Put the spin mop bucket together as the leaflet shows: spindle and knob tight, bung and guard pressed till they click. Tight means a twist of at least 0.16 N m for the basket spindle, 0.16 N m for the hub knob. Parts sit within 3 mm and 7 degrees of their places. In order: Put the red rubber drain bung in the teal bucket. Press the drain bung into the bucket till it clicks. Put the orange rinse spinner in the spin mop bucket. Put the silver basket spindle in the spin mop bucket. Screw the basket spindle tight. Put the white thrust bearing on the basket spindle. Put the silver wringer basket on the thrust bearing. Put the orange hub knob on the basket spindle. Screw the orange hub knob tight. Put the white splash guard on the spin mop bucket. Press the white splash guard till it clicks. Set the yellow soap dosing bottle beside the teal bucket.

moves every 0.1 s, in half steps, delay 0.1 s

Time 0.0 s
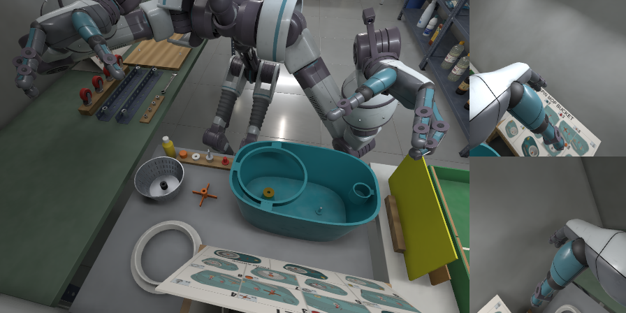C552 R426560346530543415408489462119t521486652i530630654m506630655e345598440 L557573325432525431435523572119t521513652i530370654m506370654e608675406

hold
R500496500e503506495 L500498500
R500488502e513518485 L500490502e496492499
R500480502e522526479 L500480502e493484497
R500472500e526520478 L500472502e491476498
R500466500e526510480 L500464500e491468498
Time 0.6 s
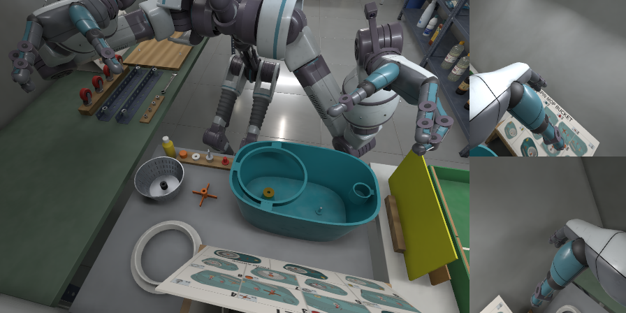C552 R426555346530543415408489462119t521486652i530630654m506630655e349602436 L558569325432525431435523572119t521513652i530370654m506370654e607672405

R502456502498500500500e529500481 L500456500e491460498
R500448502e529494481 L500448500e495454495
R500442500e532488479 L500442502e496448489
R500446498e529482481 L500446500498500500500e496450491
R502454500e524480487 L500454500e495458495
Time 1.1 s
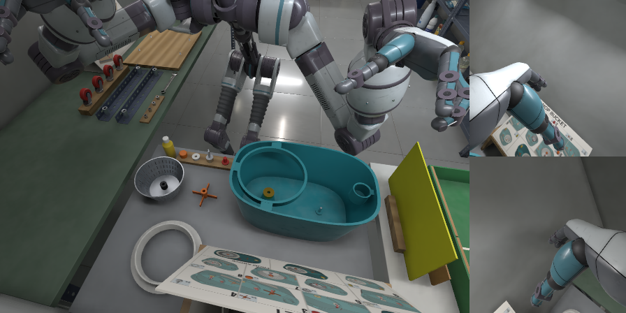C552 R427541346530543415408489462119t521486652i530630654m506630655e357600432 L558555325432525431435523572119t521513652i530370654m506370654e605659403

R500462500e519480492 L500462500e493464497
R500462500e517480494 L500460502e493464497
R500460500e517478494 L500458500e493460497
R500458500e517476494 L500458500e494460499
R500456500e519474494 L500456500e493458497
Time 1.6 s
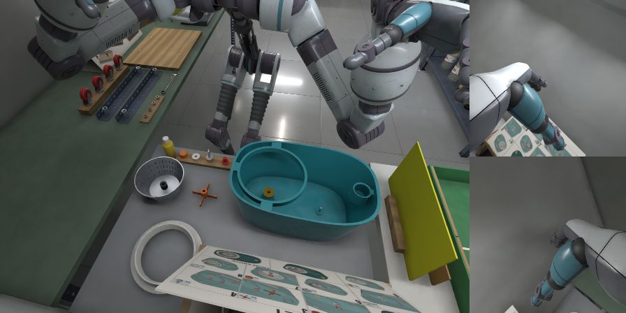C552 R427530346530543415408489462119t521486652i530630654m506630655e361594430 L557544325432524431435523572119t521513652i530370654m506370654e604649402

R500458500e518474496 L500458502e491460498
R502454502e517472494 L500454502e491458498
R502456502e518472496 L500456500e492460500
R500454502498502500500e518470498 L500454500e492458500
R500456500e516472501 L500458500e490460502
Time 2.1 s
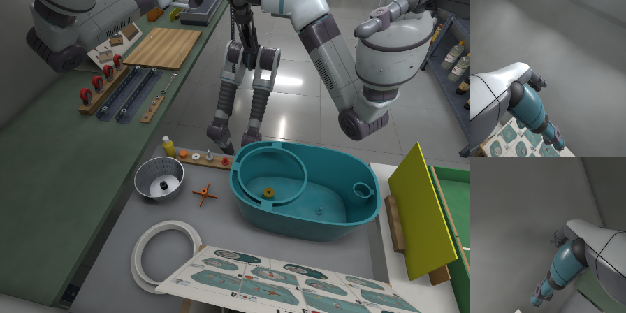C552 R427518347530542415408488462119t521486652i530630654m506630655e366586429 L558532326432524431435523572119t521513652i530370654m506370654e601637401

R500454500e518470500 L500456502e488458503
R500452502e519468502 L500454502e488458503
R500454502e519468504 L500452502e486456503
R500452502e521468504 L500452502498500500500e487456505
R500454502e522470506 L500454500e485458505
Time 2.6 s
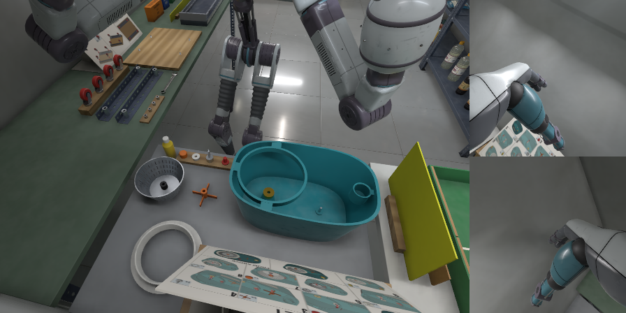C552 R427507347530542414408488462119t521486652i530630654m506630655e370580429 L558521326432524431435523572119t521513652i530370654m506370654e599628402

R502454502e522470507 L500454500e485458505
R502458500e523472511 L500458500e483458508
R500458500e525472513 L500458502e481458508
R498462500e526476515 L500462500e478462511
R500464500e530480516 L500462500e478460513
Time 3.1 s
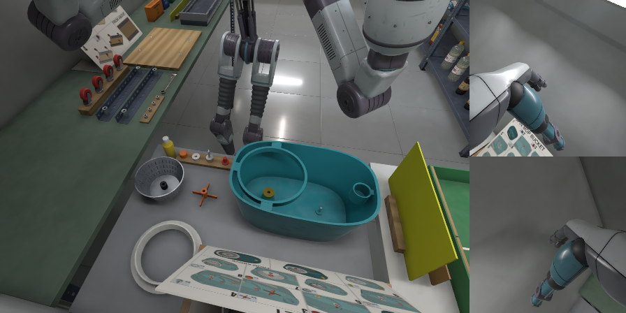C552 R427495347530542414408488462119t521486652i530630654m506630655e376572431 L558509326432523431435524572119t521513652i530370654m506370654e594617404

R500470498e535486519 L500470498502500500500e475466518
R499480496e534490525 L500478498e474470524
R499492494502500500500e534502517 L497490497502500500500e478482519
R498504492e535516503 L497500495e484494510
R496512493e525520494 L496508493504500499500e490502500
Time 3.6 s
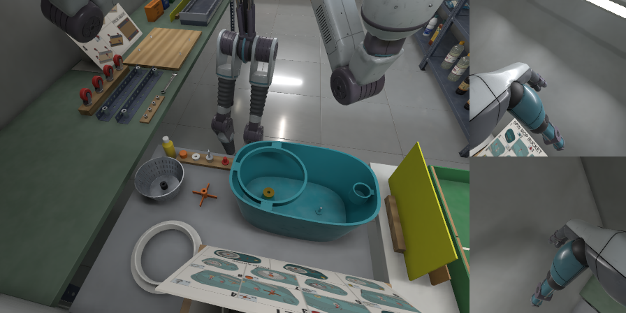C552 R427491346531543415408489462119t521486652i530630654m506630655e387570436 L557504326432525431435523573119t521513652i530370654m506370654e587610410

R499500496500502500500
hold
hold
hold
hold
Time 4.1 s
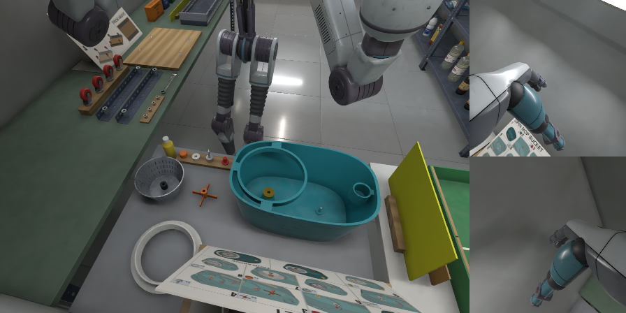C552 R426491345530543415408489462119t521486652i530630654m506630655e388571436 L557505325432526432435522573119t521513652i530370654m506370654e587609409

L500498500i501500500
Li502500500m502500500
R500498500 Li503500500m503500500
hold
hold
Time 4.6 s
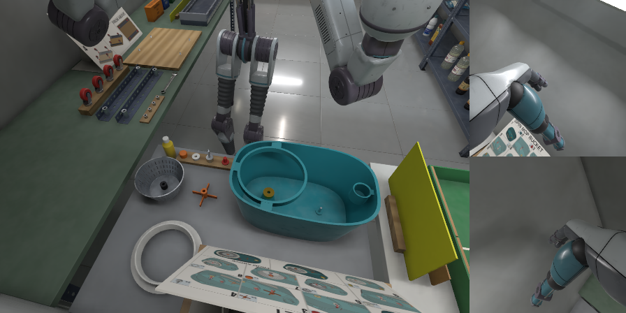C552 R426491345530543415408489462119t521486652i530630654m506630655e388571436 L557504325432525432435522573119t521514652i533371654m508370654e587609409

hold
Li501500500
hold
L493510508499502496500t500497501i500506501m500503500
L481530518500508490500t500494501i500510501m500507500
L468552532501514484500t500491501i500511500m500510500
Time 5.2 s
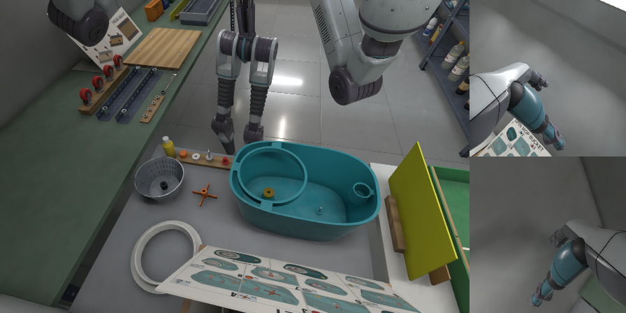C552 R426491345530543415408489462119t521486652i530630654m506630655e388571436 L555507327431528433438524574116t522511653i533377655m509373654e588611411

L458568542502520479500t500489501i500510500m500511500
L451578546503522477500t500489500i500510500m500511500
L447580548503524475500t500489500i500511500m500511500
L447582548503524475500t500490500i500511500m500511500
L447582546503524475500t500490500i500511500m500511500
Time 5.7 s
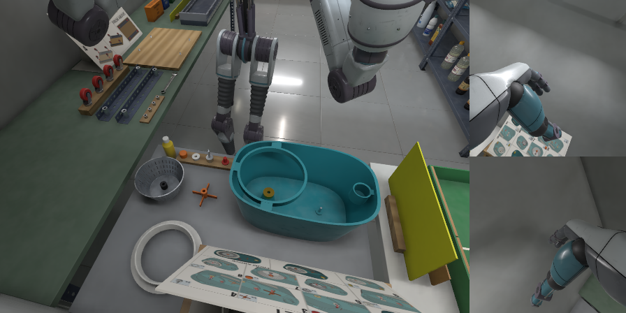C552 R426491346530543415408489462119t521486652i530630654m506630655e388571436 L544526338428542445457533584084t522495653i533392655m509389654e592619424

L447582546503524475500t500489500i500511500m500511500
L447580546503524475500t500490500i500511500m500511500
L447580548503524475500t500491500i500511500m500511500
L445582549503524475500t500491500i500511500m500511500
L447582546503524475500t500491500i500511500m500511500
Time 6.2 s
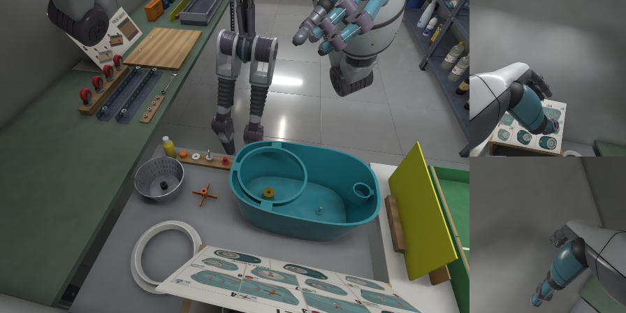C552 R426491346530543415408489462119t521486652i530630654m506630655e388571435 L528551352431562463486539591049t522479654i533411655m509408655e600626444

L450576542503524477500t500490500i500510500m501511500
L468548523503516485500t500490500i500505500m501510500
L489518506t500489500i500504500m500505500
Lt500497499i500503499m500502499
Lt501485496i499509498m499508497
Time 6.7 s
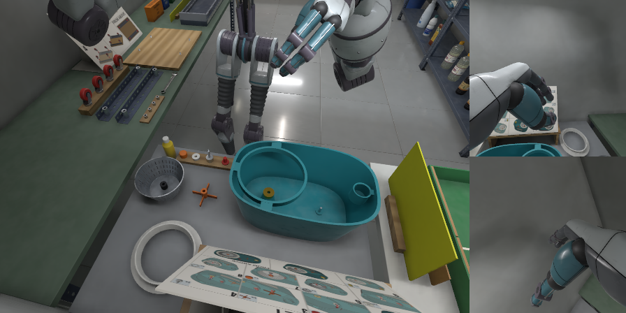C552 R426491346530543415408489462119t521486652i530630654m506630655e388570435 L522561358434570471500539592025t522466654i533421655m509420655e604626450

L500500500t500499500i501500500m500501500
Lt500497500i500501500m500501500
L496498501t501489497i499504499m500504499
L488498501500502500500t500502501i500498501m500499501
L480496500500504500500t499504501
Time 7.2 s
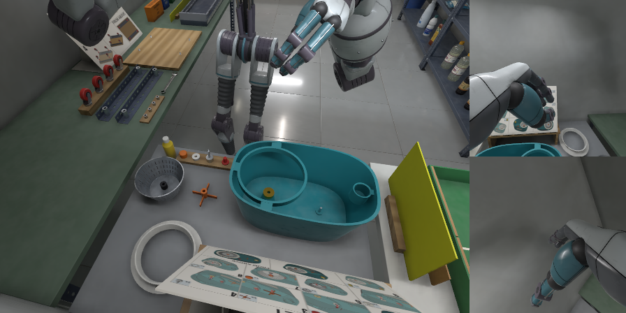C552 R426491346530543415408489462119t521486652i530630654m506630655e388571435 L521561358434570471501539592009t523455651i533427653m509426653e604626450

L472496502502508500500i501495501
L462496504502510500500
L454494506500510500500
L448492507500512498500e494488462
L443492510502514498500e498482455
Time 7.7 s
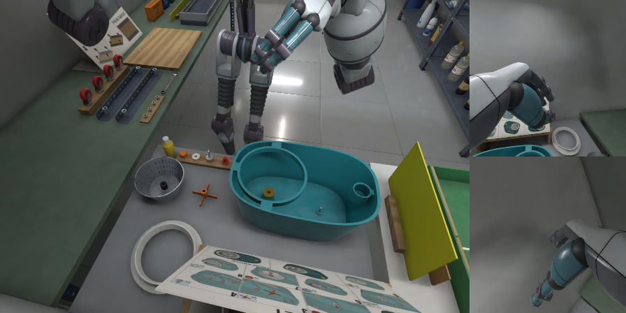C552 R426491346530543415408489462119t521486652i530630654m506630655e388570435 L511560359432570477508538592020t521462653i534422654m509422655e602625444

L439494511502516498500e496480454
L434494514502516498500e489478451
L429494520503516495500e489474447
L427496522503518493500e488470445
L425498524503520493500e490468443
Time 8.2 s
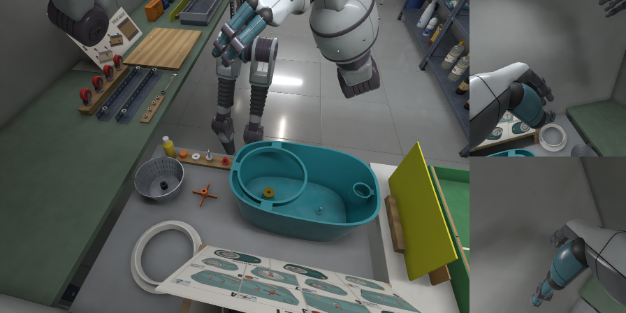C552 R426490346530543415408489462119t521486652i530630654m506630655e388570435 L492559364433574489524535590020t521462653i534422654m509422655e599618428

L426502528502520491500e490466443
L427506530502520489500e489462441
L431508531501518487500e491456441
L433516533503518487500e494454442
L438518534503518485500e494450442
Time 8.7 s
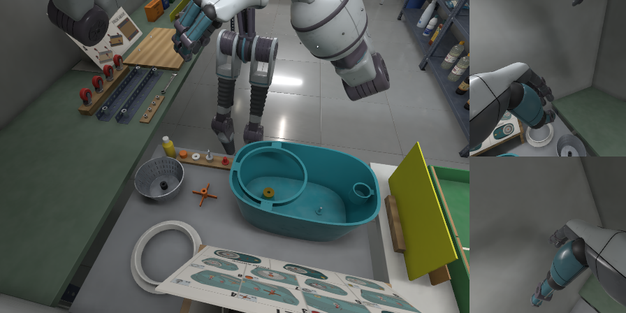C552 R426491345530543415408489462119t521486652i530630654m506630655e388570435 L475561372440580500541530586020t521462653i534422654m509422655e597610415

L444522535502516483500e494448444
L452528533502514481500e496444446
L460534531504514481500e499442449
L467538528504512479500e500440451
L474542524502510479500e500438455
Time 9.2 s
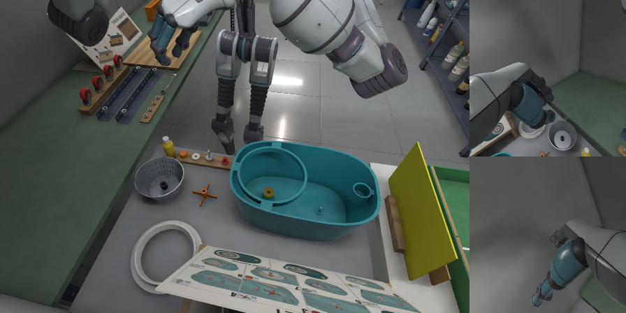C552 R426491346530543415408489462119t521486652i530630654m506630655e388571435 L462569381455589510557520580020t521462653i534422654m509422655e595596400

L482544520501508477500e503436458
L491548514503506477500e504436460
L498546511503504477500e505436464
L506550507503504477500e506438470
L513546501501502477500e508438472
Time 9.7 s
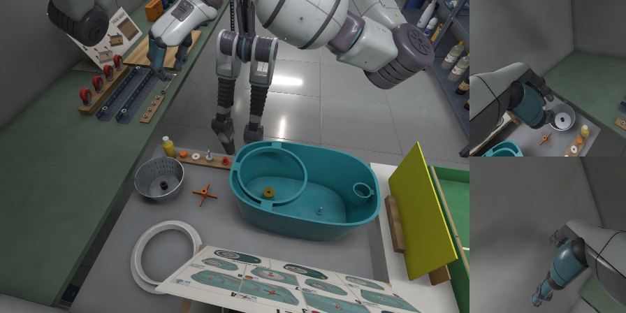C552 R426491346530543415408489462119t521486652i530630654m506630655e388571435 L460582386476596513564505577020t521462653i534422654m509422655e595579389

L520546498501500477500e509438476
L525546494501498477500e508444480
L527540490499496478500e508444482
L530540489500496480500e509446486
L532538489500496482500e512450489
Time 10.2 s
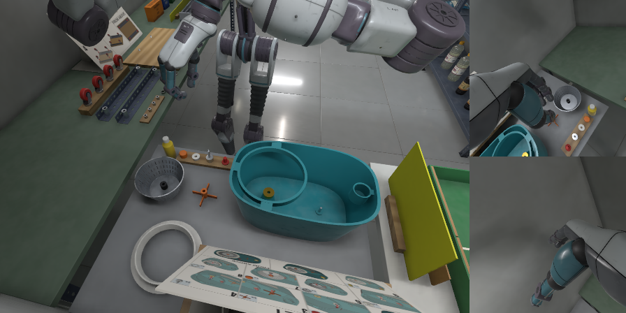C552 R426491346530543415408489462119t521486652i530630654m506630655e388570435 L466594385496599514562492578020t521462653i534422655m509422655e598564383

L534534487500496482500e510456492
L534528487501494484500e509458492
L534526487501494485500e509462494
L532524487499494486500e509468494
L530520487499496488500e507470496
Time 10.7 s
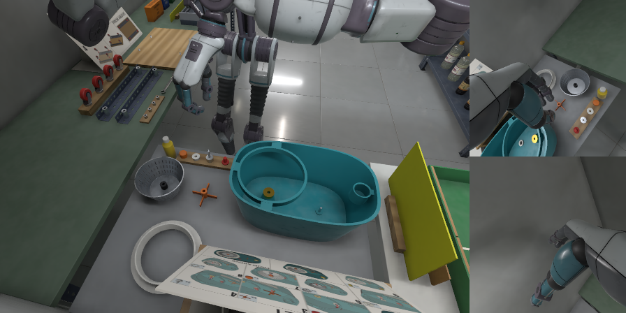C552 R426491346530543415408489462119t521486652i530630654m506630655e388571435 L476603381510599514557483580020t521462653i534422654m509422655e601552381

L527516490500496490500e506474499
L523514491500496492500e506480499
L517510492499496494500e504484499
L513508495499498494500e502488500
L507502496e500492498
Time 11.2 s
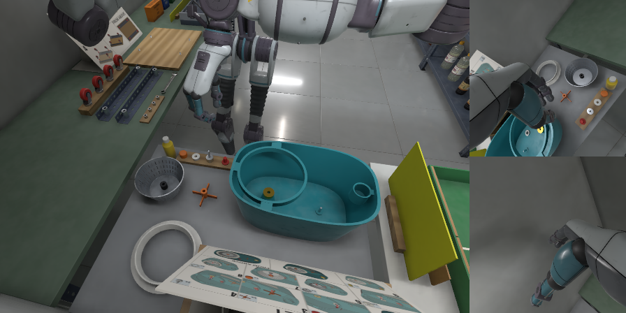C552 R426491346530543415408489462119t521486652i530630654m506630655e388570435 L483607379517597514552479583020t521462653i534422654m509422655e603546381

L503502497e500496498
hold
L500498500
hold
hold
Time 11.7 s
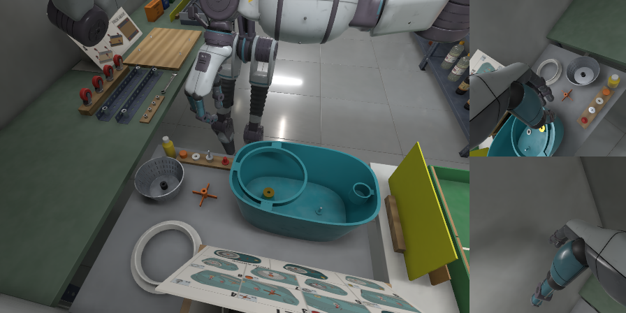C552 R426491346530543415408489462119t521486652i530630654m506630655e388571435 L483607378518597514552479583020t521462653i534422654m509422655e603545381

hold
L506522517500494500500
L514546536502488500500
L520570545502486500500
L520582543500486500500
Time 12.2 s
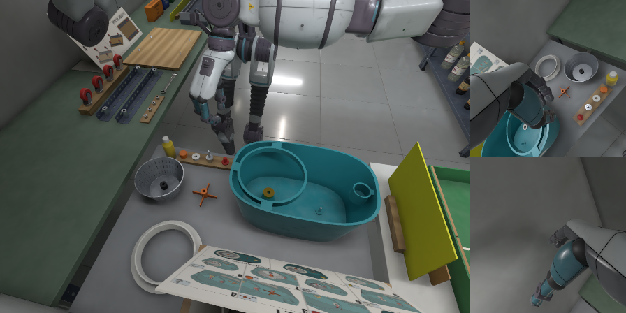C552 R426491345530543415408489462119t521486652i530630654m506630655e388571435 L485613383517597516547478585020t521462653i534422655m509422655e603548381

L513592534498486500500e499546513
L509596525500488500500e494544511
L504596511500492500500e492544512
L503594505500494500500e492546512
L500578502e494538510
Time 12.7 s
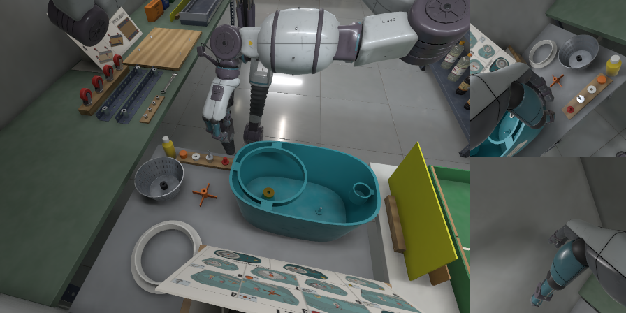C552 R426491346530543415408489462119t521486652i530630654m506630655e388571435 L488641390516597518538478590020t521462653i534422654m509422655e602563385

L500558500498498500500e493528508
L500532500
L500510500
hold
hold
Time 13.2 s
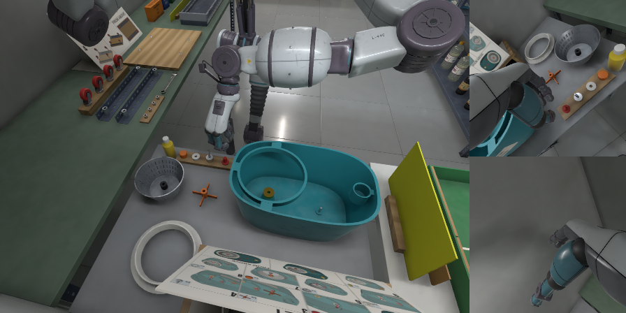C552 R426491346530543415408489462119t521486652i530630654m506630655e388570435 L488649390516597517537478590020t521462653i534422654m509422655e602566386

L498526500
L497554503
L497574505
L497578503e488532509
L498574502e488528509
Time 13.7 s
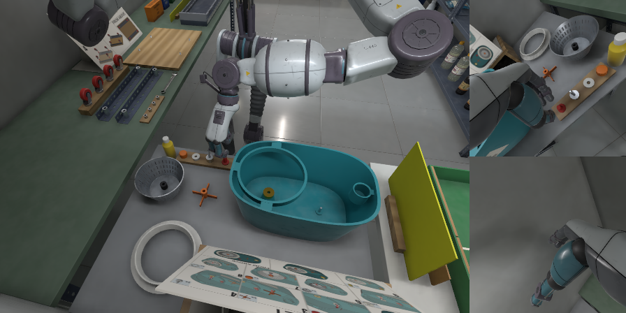C552 R426491346530543415408489462119t521486652i530630654m506630655e388571435 L487662391516597517537478590020t521462653i534422654m509422655e599573388

L498564500500498502500e492526510
L500552502e494524510
L500542502e495518507
L500524500
hold
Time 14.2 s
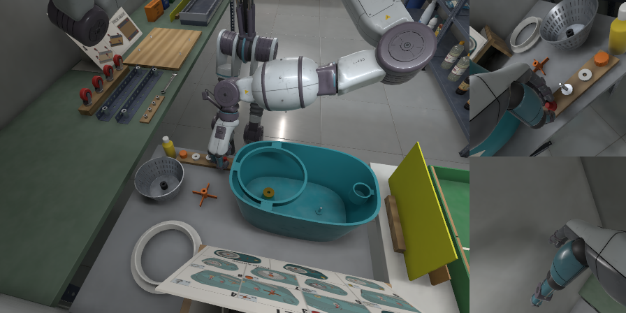C552 R426491346530543415408489462119t521486652i530630654m506630655e388571435 L487675391515597518536478591020t521462653i534422654m509422655e597578390

L500500500
hold
Lt500499500i500501500m500502500
Lt500495500i500505500m500505500
Lm500505500
Lt500496500i500505500m500505500
Lt500496500i500505500m500505500
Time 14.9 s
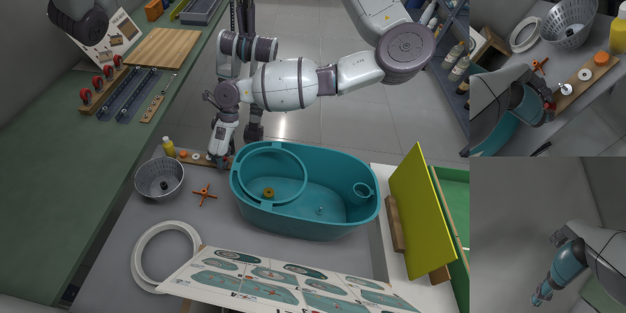C552 R426491346530543415408489462119t521486652i530630654m506630655e388570435 L487675391515597518536478591011t521458653i534426655m509427655e597578390

Li500505500m500505500
Lt500496500i500505500m500505500
Lt500499499i500501499m500501499
Lt500497499i499501499m500501499
hold
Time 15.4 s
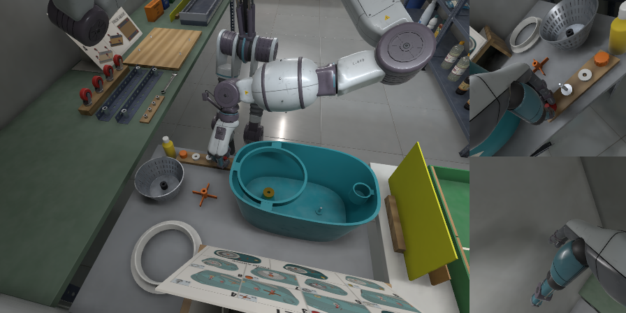C552 R426491346530543415408489462119t521486652i530630654m506630655e388570435 L487675391515597518536478591005t521456653i534431655m509431655e597578390

Lm500501499
hold
hold
L500486500
L500468500
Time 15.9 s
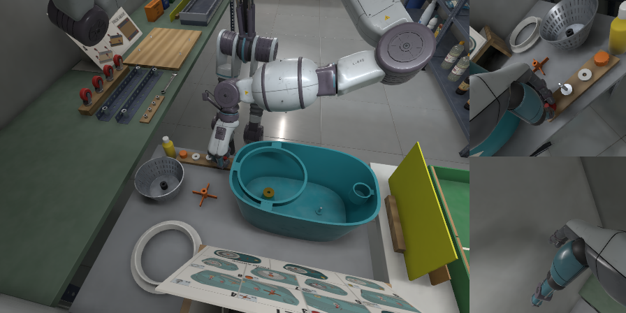C552 R426491346530543415408489462119t521486652i530630654m506630655e388571435 L487675391515597518536478591005t521456653i533430655m509431654e598578390

L500446500500496500500
L500432500500490500500e504476489
L500414500500484500500e503470485
L503400497500480500500e503466485
L510394488500476498500e508462488
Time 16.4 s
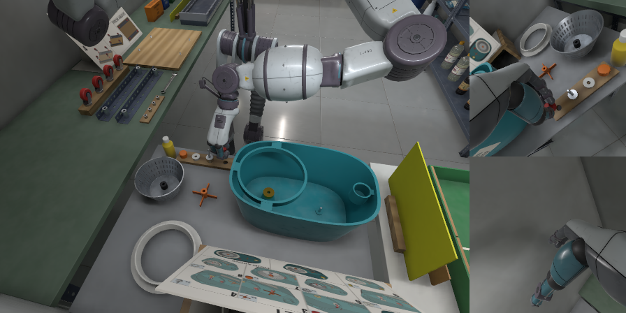C552 R426491346530543415408489462119t521486652i530630654m506630655e388571435 L487657391513597518529479593005t521455653i533430655m509431654e600571387

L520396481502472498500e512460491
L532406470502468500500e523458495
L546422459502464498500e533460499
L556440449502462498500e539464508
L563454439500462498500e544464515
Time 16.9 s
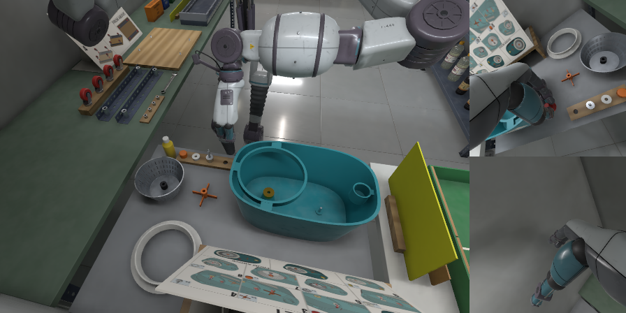C552 R426491346530543415408489462119t521486652i530630654m506630655e388571435 L494635385508597521505478598005t521455653i533430655m509431654e605563387

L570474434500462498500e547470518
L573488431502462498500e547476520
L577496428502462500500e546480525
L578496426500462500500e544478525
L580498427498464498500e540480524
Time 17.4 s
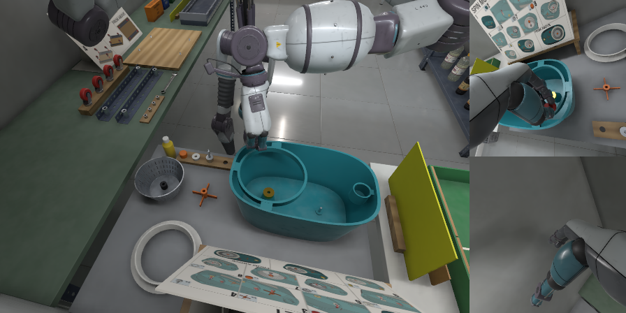C552 R426491346530543415408489462119t521486652i530630654m506630655e388571435 L511628368500597524471477593005t521455653i533430655m509431654e618555392

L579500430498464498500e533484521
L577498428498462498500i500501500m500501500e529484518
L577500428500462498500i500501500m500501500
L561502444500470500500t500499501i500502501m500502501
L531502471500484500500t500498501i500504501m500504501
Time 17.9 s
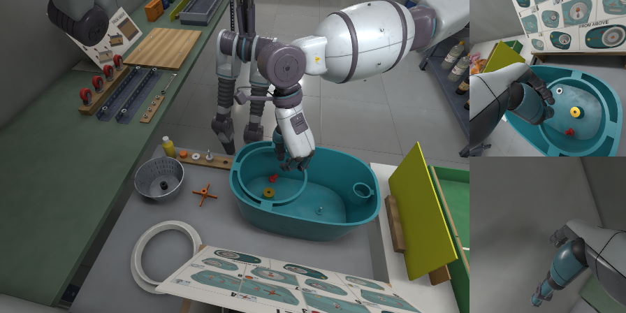C552 R426491346530543415408489462119t521486652i530630654m506630655e388571435 L534628347492597522438478576001t522454652i533432654m509432654e627550398

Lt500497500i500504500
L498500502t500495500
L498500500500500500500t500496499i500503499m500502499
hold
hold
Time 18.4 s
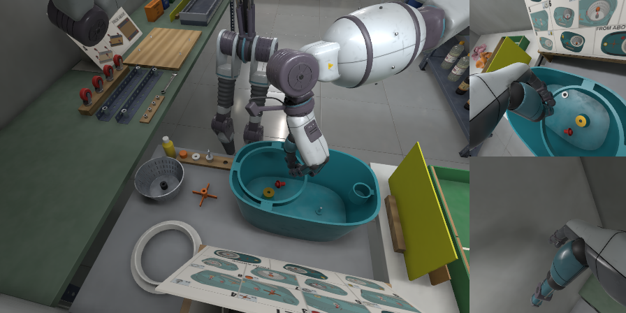C552 R426491346530543415408489462119t521486652i530630654m506630655e388571435 L536628345491597522435478573000t522450653i533435655m509436655e628550399

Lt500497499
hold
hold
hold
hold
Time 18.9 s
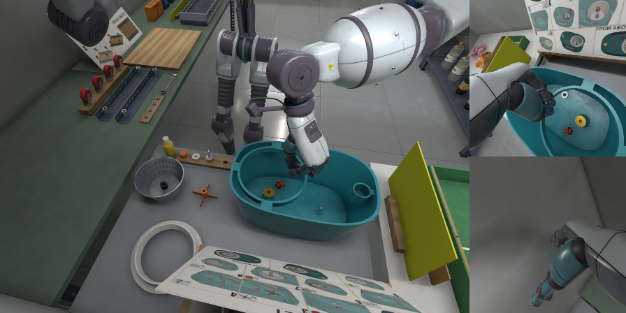C552 R426491346530543415408489462119t521486652i530630654m506630655e388571435 L536628345491597522435477573000t522450653i534436655m509436654e627550398

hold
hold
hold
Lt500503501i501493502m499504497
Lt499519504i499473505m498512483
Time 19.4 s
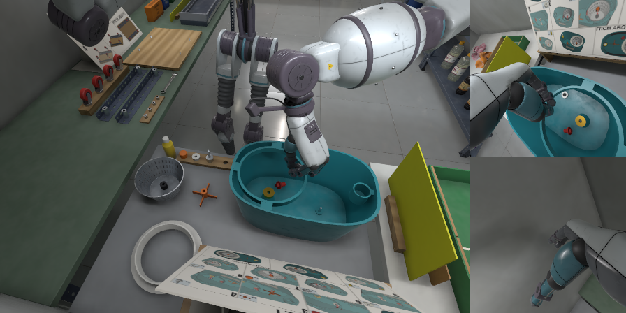C552 R426491346530543415408489462119t521486652i530630654m506630655e388571435 L536628345491597522435477573000t522450653i534436655m509436654e627550398

Lt498539504i494452503m498516463
Lt500549500i490449497m500509452
Lt502537498i492468496m501499461
Lt501527495i493481495
Lt500516496i496488496
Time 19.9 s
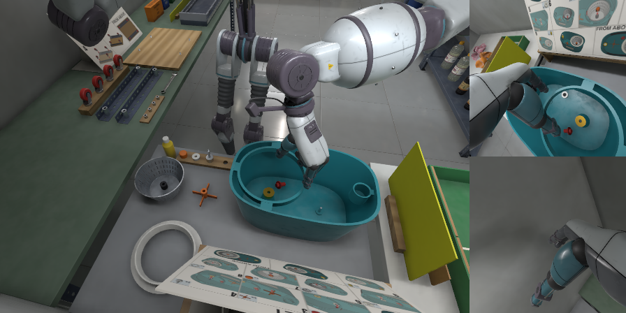C552 R426491346530543415408489462119t521486652i530630654m506630655e388571435 L536628345491597522435477573066t522501655i525380656m508449600e627550398

Lm500498496
Lm500498496
Lt500495501i499506501
Lt500491501i499511501
Lt500488501i500513501
